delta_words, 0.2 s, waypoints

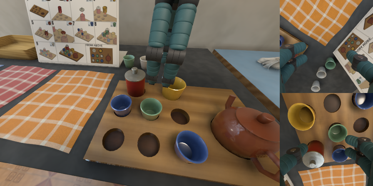R 43 90 159, -1 100 1, -27 1 -96, 61, tips 0 -40 145, 12 38 146, -12 39 146. L -191 -13 305, 0 100 1, -45 -1 90, 66, tips 0 42 146, 12 -41 147, -12 -40 147. Base. Head 9 46. Camera 1035, 0 72 70, 100 0 0

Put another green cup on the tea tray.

R right 12 up 2 away 23 cw 8 tipleft 1 open 1t500500500i500500500m500500500 L right 18 down 14 away 14 cw 5 open 1t500500500i500500500m500500500 B500500500
